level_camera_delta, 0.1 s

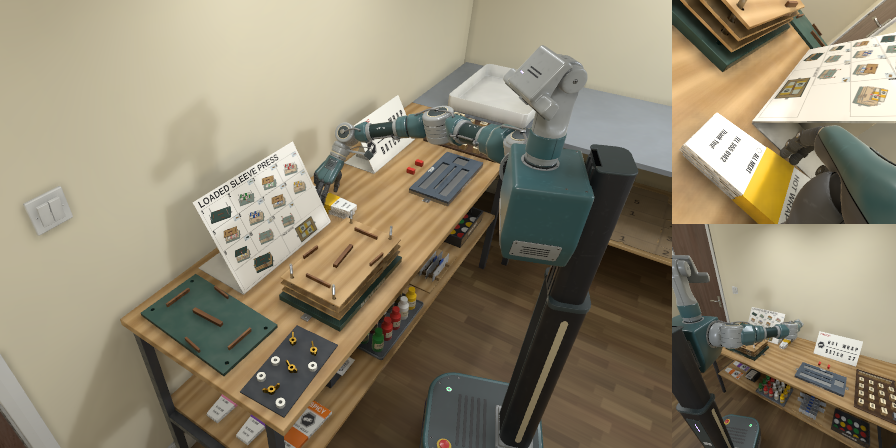R -30 1016 1471, -12 99 8, -55 0 -84, 77, tips 15 1 124, 23 93 125, 7 93 125, -10 41 66, -22 39 60. Base. Camera 1062, 0 61 79, 100 0 0

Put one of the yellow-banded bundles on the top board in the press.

R500507500500500500499t500500500i500500500m500500500r500500500l500500500 B500500500
